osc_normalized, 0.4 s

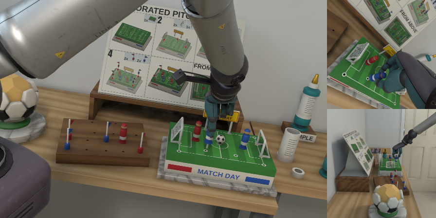R 577 -266 137, 6 -11 -99, 96 27 3, 6, tips 15 33 124, 15 61 125, 7 45 63, -10 43 56, -22 41 51. Camera -269 -376 540, 88 25 -40, 34 -93 15

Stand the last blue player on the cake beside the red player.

[-0.003, 0.010, -0.005, 0.000, 0.000, 0.000, 1.00, 0.000, 0.000, 0.000, 0.000, 0.000, 0.000, 0.000, 0.000, 0.000, 0.000, 0.000, 0.000, 0.000, 0.000, 0.000]
